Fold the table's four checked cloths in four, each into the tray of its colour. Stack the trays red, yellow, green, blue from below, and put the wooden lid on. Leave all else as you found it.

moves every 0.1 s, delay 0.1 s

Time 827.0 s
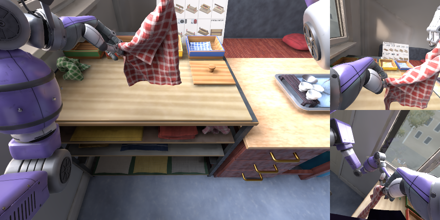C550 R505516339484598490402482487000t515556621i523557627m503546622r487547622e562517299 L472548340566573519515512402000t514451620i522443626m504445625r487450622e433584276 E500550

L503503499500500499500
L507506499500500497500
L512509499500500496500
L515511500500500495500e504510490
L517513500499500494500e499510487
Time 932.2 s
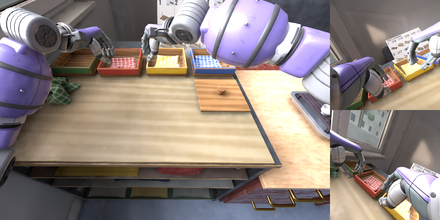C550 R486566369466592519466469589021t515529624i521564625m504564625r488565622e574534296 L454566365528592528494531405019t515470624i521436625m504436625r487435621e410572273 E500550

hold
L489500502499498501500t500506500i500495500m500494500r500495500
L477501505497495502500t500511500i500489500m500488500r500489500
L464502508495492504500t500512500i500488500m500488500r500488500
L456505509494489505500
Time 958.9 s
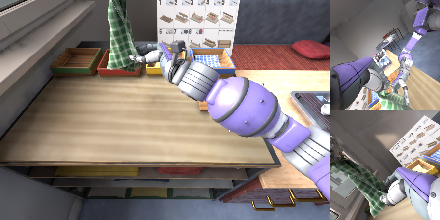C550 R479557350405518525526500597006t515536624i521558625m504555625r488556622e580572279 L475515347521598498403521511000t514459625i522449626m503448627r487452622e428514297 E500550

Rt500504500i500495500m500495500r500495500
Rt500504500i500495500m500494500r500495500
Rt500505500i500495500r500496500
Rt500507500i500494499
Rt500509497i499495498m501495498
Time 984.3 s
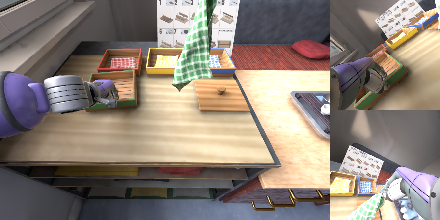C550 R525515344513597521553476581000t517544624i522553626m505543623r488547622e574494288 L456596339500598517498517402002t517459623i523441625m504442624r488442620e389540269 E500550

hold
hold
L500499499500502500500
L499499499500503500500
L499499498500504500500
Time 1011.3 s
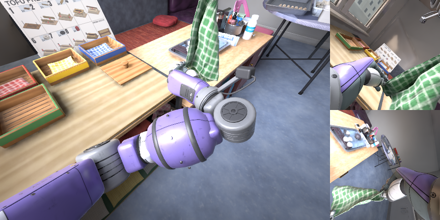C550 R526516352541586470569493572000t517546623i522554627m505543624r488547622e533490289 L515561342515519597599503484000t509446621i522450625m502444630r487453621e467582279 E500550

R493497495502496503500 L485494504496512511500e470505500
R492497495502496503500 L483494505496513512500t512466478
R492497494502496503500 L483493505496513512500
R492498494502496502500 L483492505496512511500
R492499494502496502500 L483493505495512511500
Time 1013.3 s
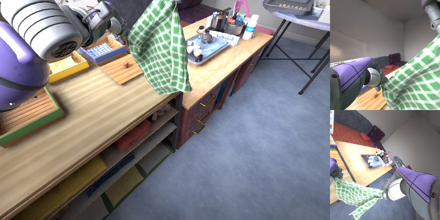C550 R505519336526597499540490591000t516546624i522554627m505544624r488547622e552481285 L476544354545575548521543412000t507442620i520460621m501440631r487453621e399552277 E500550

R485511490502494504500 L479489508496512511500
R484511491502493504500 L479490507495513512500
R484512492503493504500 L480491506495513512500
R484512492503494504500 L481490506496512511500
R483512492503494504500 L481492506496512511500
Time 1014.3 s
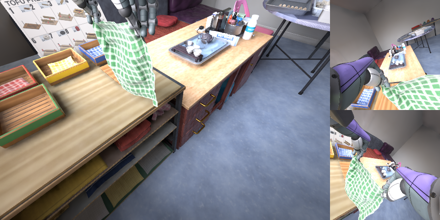C550 R486531329511598514520485597000t516546623i522553627m505545624r488547622e552485287 L454536360524595518465526410000t507442620i520460621m501440631r487453621e395533277 E500550

R482509492502495503500 L484498499497509508500
R483505488501497502500 L485499494498505505500
R483504485 L484499490499502503500
R482504484 L483500488i499511494
R481503483 L481501486
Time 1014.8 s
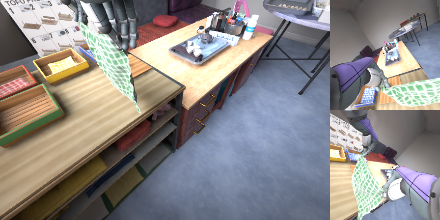C550 R477535323506598517514483597000t516546623i522553627m505545624r488547622e547487289 L446535358515598512453518414000t507442620i520461620m501440631r487453621e395530277 E500550

R481502482 L481501485
R480502480e479506501 L479501482
R480502479e479514505 L479501480
R479502478e477518506 L477502478
R479501478e475518504 L476503477
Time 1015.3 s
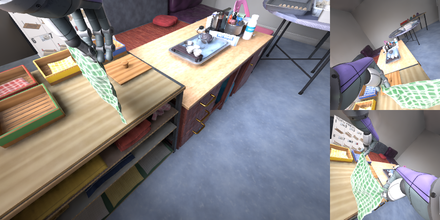C550 R467536313506598516514483597000t516546623i522554627m505545624r488547622e536489289 L435535348515598512453518414000t507442620i520461621m501440631r487453621e387531268 E500550

R478501475e473516501 L474504474
R478501475e472513498 L475504473
R481500478e476510497 L478504477
R486500484 L484503483
R493501492 L492502491
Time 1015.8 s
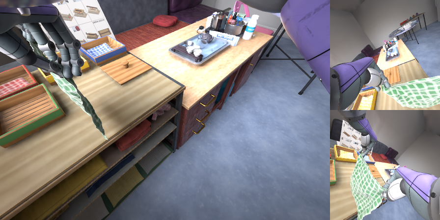C550 R456537302506598517514483597000t516546623i522554627m505545624r488547622e523497290 L424537336515598512453518414000t507442620i520461621m501440631r487453621e379531252 E500550

hold
hold
hold
L499500501
hold
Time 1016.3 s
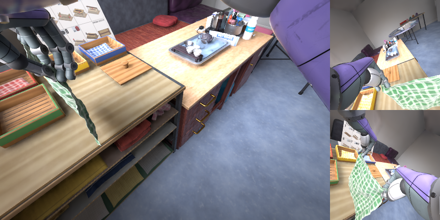C550 R455537301506598516514483597000t516546623i522553627m505545624r488547622e520497289 L422537335515598512453518414000t507442620i520461621m501440631r487453621e378530249 E500550

hold
hold
hold
hold
hold
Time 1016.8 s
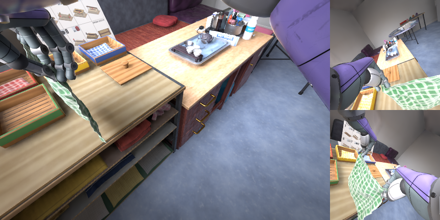C550 R455537301506598516514483597000t516546623i522553627m505545624r488547622e521497289 L422537335515598512453518414000t507442620i520461621m501440631r487453621e378530249 E500550

hold
hold
hold
hold
hold
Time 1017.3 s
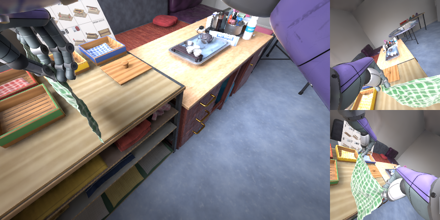C550 R455537301506598516514483597000t516546623i522553627m505545624r488547622e521497289 L422537335515598512453518414000t507442620i520461621m501440631r487453621e378530249 E500550

hold
hold
hold
hold
hold
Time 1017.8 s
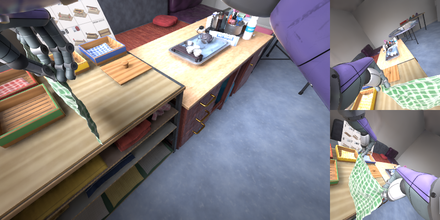C550 R455537301506598516514483597000t516546623i522553627m505545624r488547622e521497289 L422537335515598512453518414000t507442620i520461621m501440631r487453621e378530249 E500550

hold
hold
hold
hold
hold
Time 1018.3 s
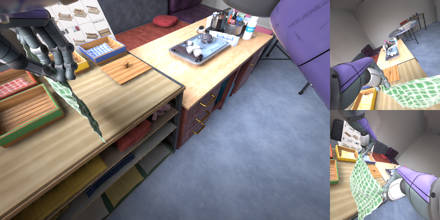C550 R455537301506598516514483597000t516546623i522553627m505545624r488547622e521497289 L422537335515598512453518414000t507442620i520461621m501440631r487453621e378530249 E500550

hold
hold
hold
hold
hold
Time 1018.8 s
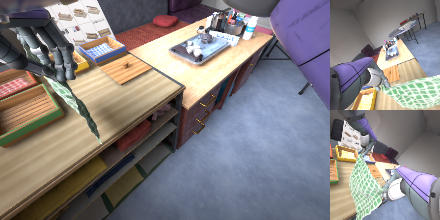C550 R455537301506598516514483597000t516546623i522553627m505545624r488547622e521497289 L422537335515598512453518414000t507442620i520461621m501440631r487453621e378530249 E500550

hold
hold
hold
hold
hold
hold
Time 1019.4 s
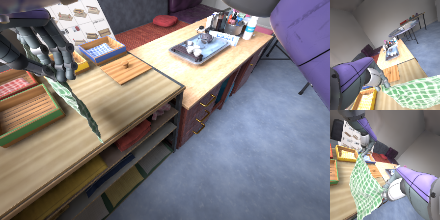C550 R455537301506598516514483597000t516546623i522553627m505545624r488547622e521497289 L422537335515598512453518414000t507442620i520461621m501440631r487453621e378530249 E500550

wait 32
R500504500 L499505501
R500509500500499500500e501497499 L499509501
R500514500e502494498 L499514502
R501516501e502492497 L499517502
R501517502e503494498 L499518502
R502517502e502503502 L499518502
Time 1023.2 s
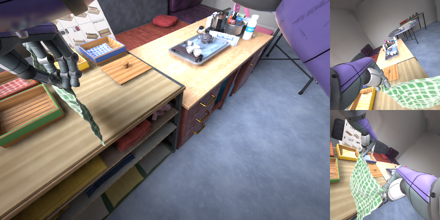C550 R455542301506598517514483598000t516546623i522553627m505545624r488547622e521496288 L422542335515598512453518414000t507442620i520461621m501440631r487453621e377531248 E500550

R503516502 L500516503
R504515504500500501500 L502514504
R507513506501500503500 L505513506500500501500
R510512508501499504500 L508512509
R512511511500499504500 L511511512
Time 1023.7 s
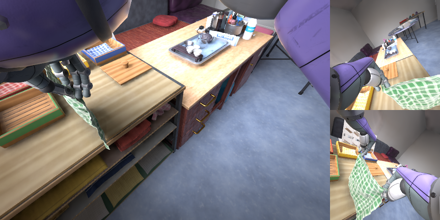C550 R456550303504598517514483597000t516546623i522553627m505545624r488547622e523498290 L423550337515598512453517414000t507442620i520461621m501440631r487453621e377533247 E500550

R513509512500500503500 L512509513
R513506512499500504500 L512507513499500501500
R513505512499500505500 L511505513498500501500e507502518
R514504513498500505500 L512505514498500501500
R515505513498499505500 L513504514498500501500
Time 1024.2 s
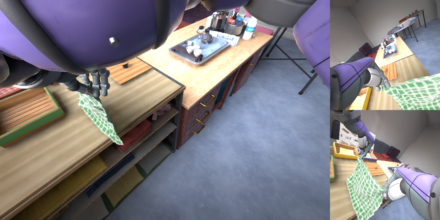C550 R462554309497599516515484598000t516546623i522553627m505545624r488547622e532501294 L429554342514599510452515413000t507442620i520461621m501440631r487453621e380535254 E500550

R514504513498499505500 L512504513498500502500
R514505512498500504500 L512505513498500502500
R513506512498500504500 L512506513
R513507512498499505500 L511507513498500501500
R513507512498499505500e523504502 L511507513498500501500
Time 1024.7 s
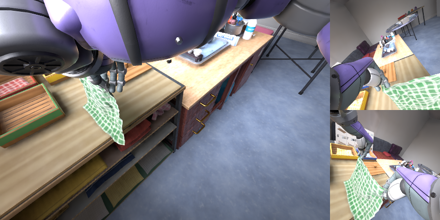C550 R468556315490599513516489598000t516546623i522553627m505545624r488547622e544505297 L435556349512599506452511413000t507442620i520461621m501440631r487453621e385537263 E500550

R513507512498500504500m501489493e521506502 L511507513498501502500
R513507511499500504500e520509502 L511508512
R513509511498499504500e521508501 L511509512498500501500
R513509511498499504500e520507500 L511509512498500501500
R512509511498499503500e517508500 L511509512498500502500
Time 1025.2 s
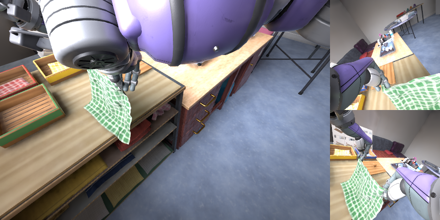C550 R474560321482598509515493599000t515546623i522553627m504545624r488547622e554509298 L441561354510599502451507413000t507442620i520461621m501440631r487453621e390538271 E500550

R512510511498499503500e517510500 L510510512
R512510511498500503500e517511500 L510510512499500501500
R512510511498500503500 L510511512498500501500
R512511511499499503500 L510511511498500502500
R512511511499499502500 L510511511498500502500
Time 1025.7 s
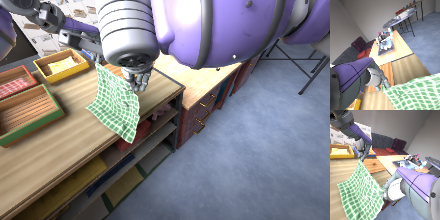C550 R479565326477597506515497599000t516546623i522553627m504545624r488547622e563514298 L446565360508600499451503413000t507442620i520461621m501440631r487453621e396540278 E500550

R512511511499499502500 L510510511
R511510510 L509510511
R511511510 L510510511
R511511510 L510511511
R511511510 L510511511
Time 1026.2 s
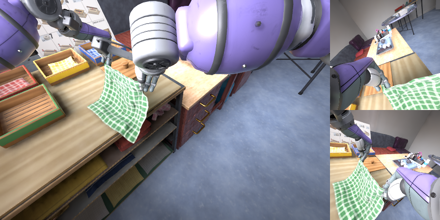C550 R485570331474597504514500599000t516546623i522554627m504545625r488547622e569519297 L451571365506600497451500413000t507442620i520461621m501440631r487453621e402541283 E500550

R511511511 L510511511
R511511511 L509511511
R511511510 L509512510
R512511510e507504498 L510512510
R511511510e506502498 L510511511
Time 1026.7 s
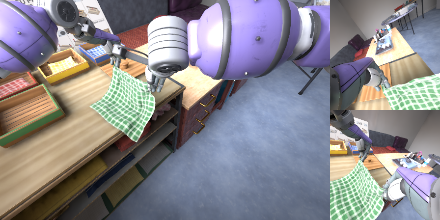C550 R490576336474597504514500599000t516546623i522554627m504545625r488547622e574523296 L457576370506600497451500413000t507442620i520461621m501440631r487453621e408544287 E500550

R511512510 L509511511
R511511510 L509510510
R511512509 L509512509
R509510508 L507509508
R507507506 L505507506
